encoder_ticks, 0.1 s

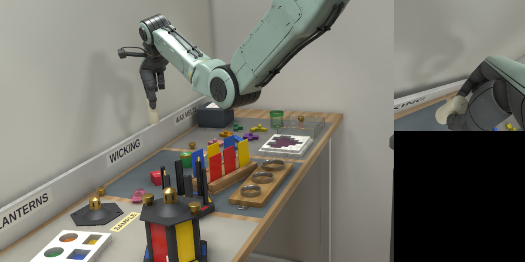R joints 8 43 74 -16 -82 23, 815 -142 203, 1 -1 -100, 83 -56 1, 16, tips 20 32 148, 20 81 149, 8 53 77, -14 50 68. Torso joints 694. Base. Camera -370 801 562, 69 -66 -29, -70 -71 -8
2140,2534,2885,1871,1115,2310,16,20,32,148,20,81,149,8,53,77,-14,50,68,694,0,0,2048

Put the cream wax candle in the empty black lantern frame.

2135,2476,3016,1904,1051,2255,1,21,46,144,22,68,146,8,54,76,-14,51,68,694,0,0,2048
